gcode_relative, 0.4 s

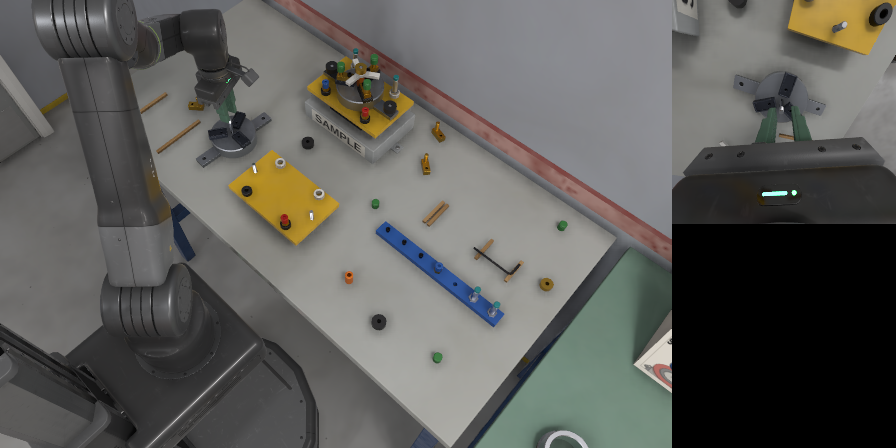R 457 295 109, -1 -2 -100, -94 -35 1, 20. Base. Camera 34 -464 1068, 35 35 -87, 69 -72 -1

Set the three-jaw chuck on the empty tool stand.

G91 G1 X1.8 Y6.0 Z-3.4
